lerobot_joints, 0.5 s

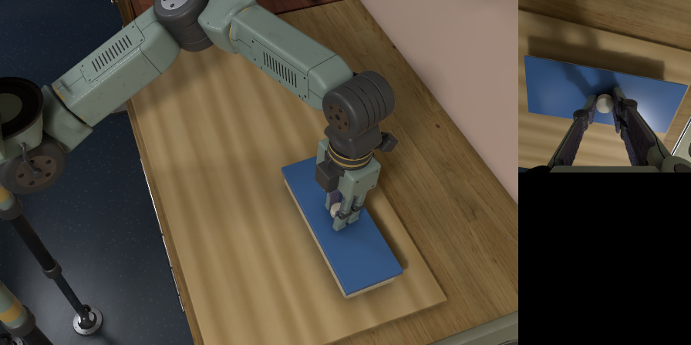R joints -18 113 83 88 68 97 -84, 692 -262 984, 3 0 -100, 20 -98 1, 26. Torso joints 604. Base. Camera 402 -672 1727, 21 56 -80, 94 -34 1
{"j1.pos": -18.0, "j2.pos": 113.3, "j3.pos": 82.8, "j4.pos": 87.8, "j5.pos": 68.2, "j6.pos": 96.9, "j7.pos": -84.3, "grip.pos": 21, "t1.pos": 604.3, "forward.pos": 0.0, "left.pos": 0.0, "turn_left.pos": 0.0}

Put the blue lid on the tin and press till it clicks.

{"j1.pos": -17.3, "j2.pos": 112.3, "j3.pos": 83.5, "j4.pos": 85.8, "j5.pos": 67.6, "j6.pos": 97.7, "j7.pos": -83.1, "grip.pos": 15, "t1.pos": 604.4, "forward.pos": -0.1, "left.pos": 0.0, "turn_left.pos": 0.0}
